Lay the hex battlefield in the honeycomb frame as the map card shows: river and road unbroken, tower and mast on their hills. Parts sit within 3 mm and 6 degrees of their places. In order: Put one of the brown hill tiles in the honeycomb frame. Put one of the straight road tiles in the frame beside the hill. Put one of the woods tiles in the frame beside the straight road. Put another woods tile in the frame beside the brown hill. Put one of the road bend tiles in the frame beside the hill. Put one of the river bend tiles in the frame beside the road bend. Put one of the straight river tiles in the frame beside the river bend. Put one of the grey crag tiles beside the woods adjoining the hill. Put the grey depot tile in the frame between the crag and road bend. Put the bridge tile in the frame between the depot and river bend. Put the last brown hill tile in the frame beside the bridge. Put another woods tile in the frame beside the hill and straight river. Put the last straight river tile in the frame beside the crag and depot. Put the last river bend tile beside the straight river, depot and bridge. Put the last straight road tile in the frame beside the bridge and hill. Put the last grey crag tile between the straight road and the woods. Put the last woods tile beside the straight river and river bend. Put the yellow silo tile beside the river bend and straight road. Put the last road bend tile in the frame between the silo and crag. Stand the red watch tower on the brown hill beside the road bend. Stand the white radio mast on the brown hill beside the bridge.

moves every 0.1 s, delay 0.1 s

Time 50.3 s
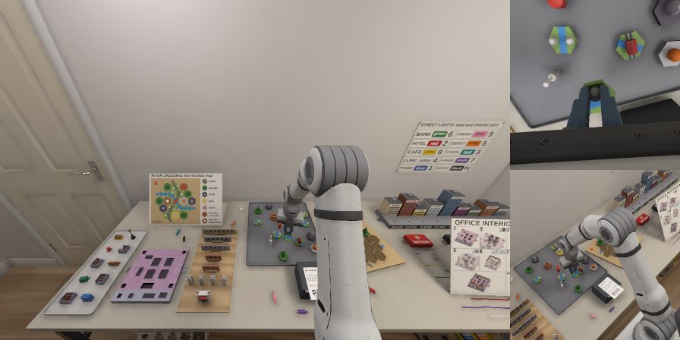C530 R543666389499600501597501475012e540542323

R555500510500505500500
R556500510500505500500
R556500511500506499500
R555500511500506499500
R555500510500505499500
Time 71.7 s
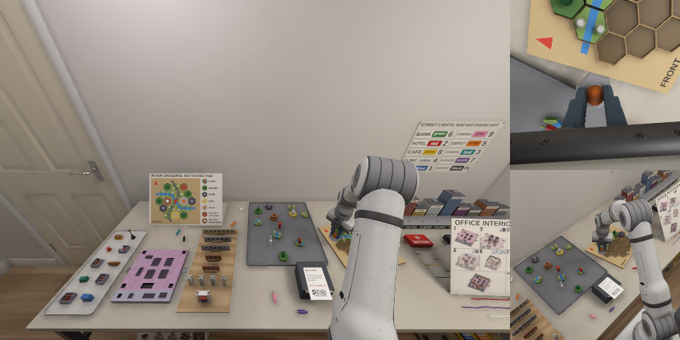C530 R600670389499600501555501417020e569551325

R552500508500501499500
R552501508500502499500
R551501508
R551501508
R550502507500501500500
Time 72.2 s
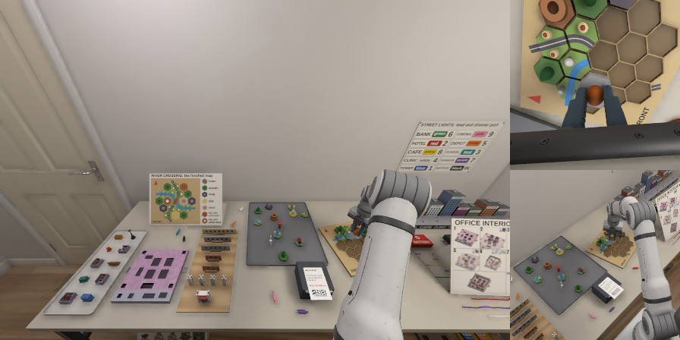C530 R627670394500600501554501416020e583562328

R544503506
R536504505500501499500
R521502504
hold
hold
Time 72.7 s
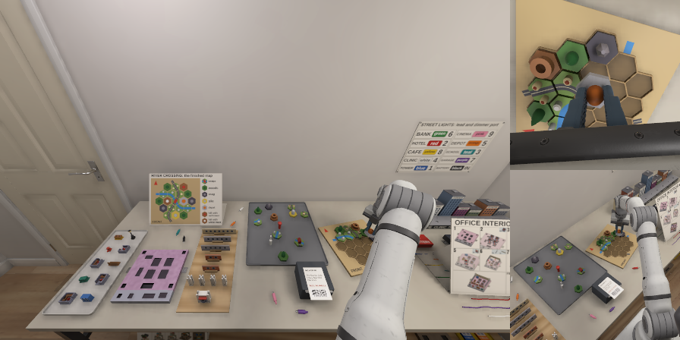C530 R642671396500600500552500415020e591572330

hold
R500513500
R500526500
R499530500
R499524500501500500500
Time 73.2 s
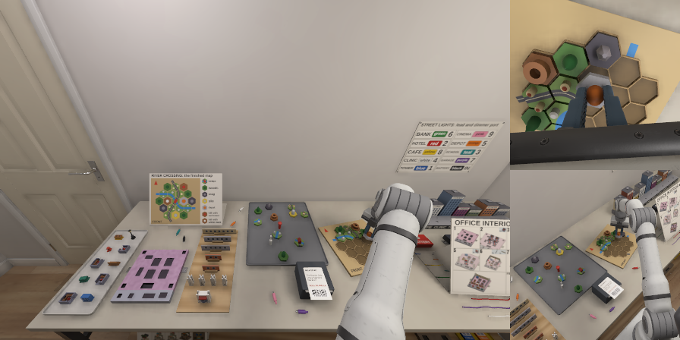C530 R642680396500600500552500415020e593576332

R499516500
R500511500
R500505500
R500502500500500500510
R500501500500500500508
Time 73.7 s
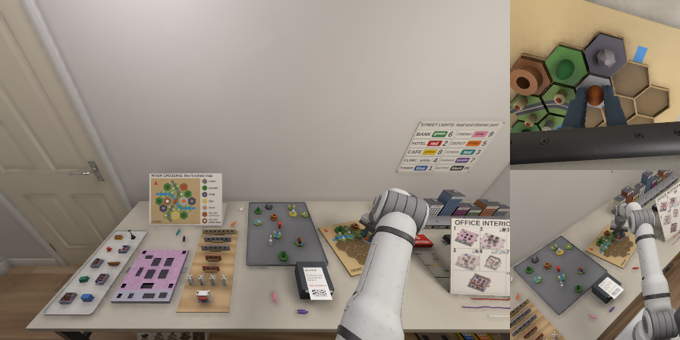C530 R642685397500600501553501415020e594579333

hold
hold
hold
hold
R500485500
R496471500500499500500
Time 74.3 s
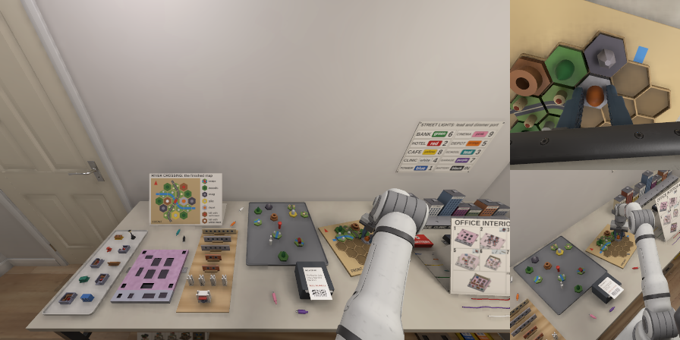C530 R642683396500600501552501415028e593578332

R479467499500496500500
R461476499500492500500
R449486499500487500500
R446494499500484500500
R445498499500482500500
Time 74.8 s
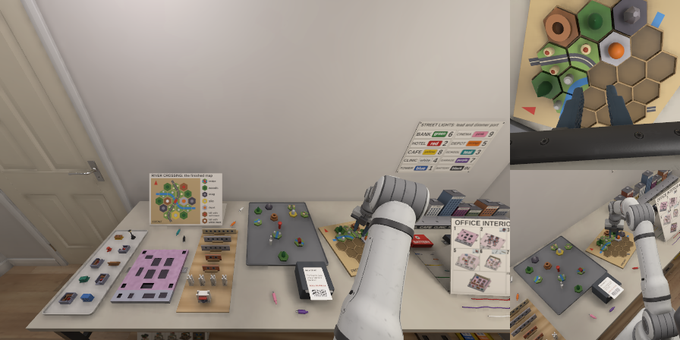C530 R623673396501600502567501425028e581562330

R444499499499480501500
R444499498499479501500
R445500499500478500500
R445500499500478500500
R444501499500479500500
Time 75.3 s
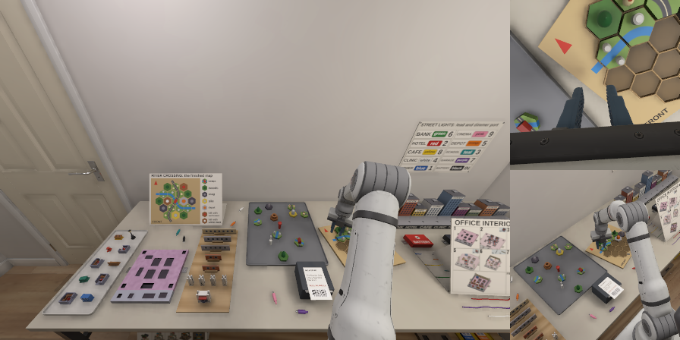C530 R593673395501600501590500456028e566553330

R445502498500480501500
R445504498500480501500
R446508499500482500500
R447512499500484500500
R455516499500488500500
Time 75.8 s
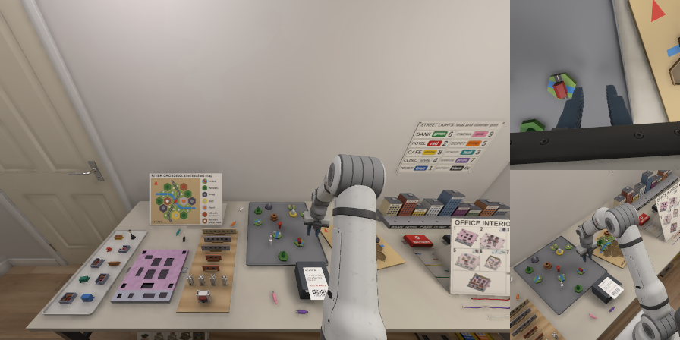C530 R564676394501600501599500489028e552550331

R467518499500492501500
R482513499
hold
R500499500500500500500
hold
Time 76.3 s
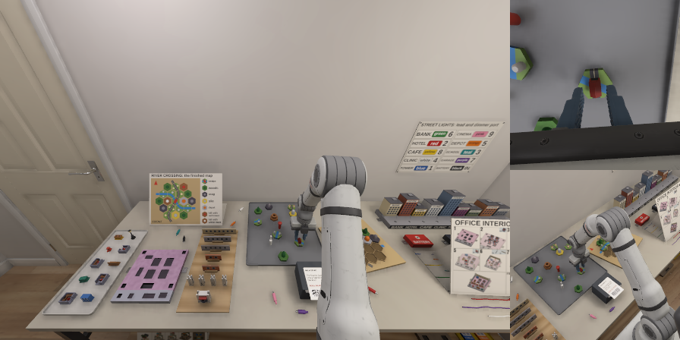C530 R555681394500600501600500496028e547552334

hold
R500507500
R500514500
R500515500
R500510500
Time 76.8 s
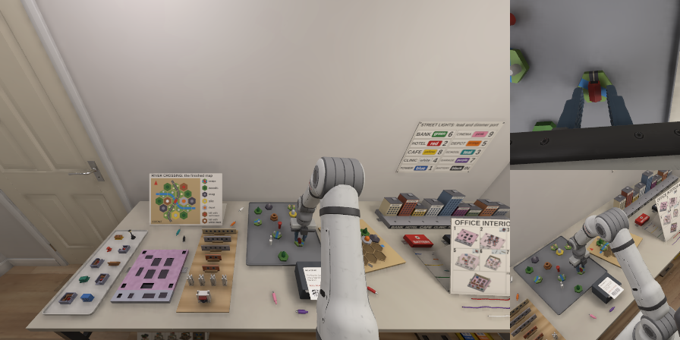C530 R555686394500600501600500496028e548555336

R500505500
hold
hold
R500500499500500500472
hold
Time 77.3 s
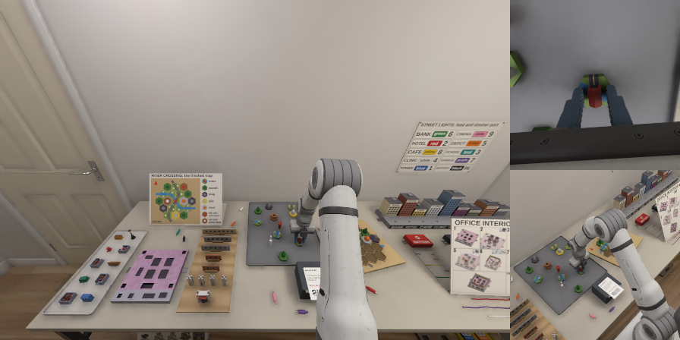C530 R555687394500600501600500496028e548555337

hold
hold
hold
hold
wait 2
R503486500
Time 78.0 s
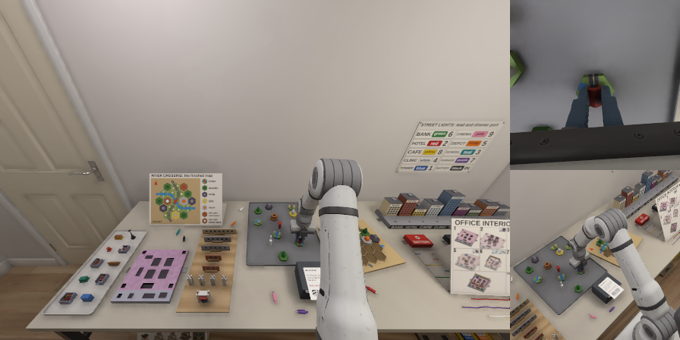C530 R555687394500600501600500496014e548555337

R509473500500501500500
R523468500500503500500
R537473499500504500500
R548482500500505500500
R552490499500506500500
